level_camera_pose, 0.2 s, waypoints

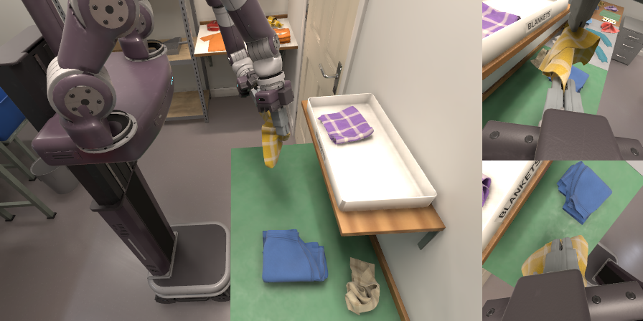R 80 483 556, 21 93 -31, -67 -9 -74, 2. L 37 508 702, 35 34 -87, -93 2 -36, 6. Base. Camera 1653, -5 73 68, 100 7 0
R520621389521593469433491426002 L509627426535534413407502464006 B500500500

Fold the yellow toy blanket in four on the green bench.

R520624389524592470438490422004 L509622427533547418407502464000
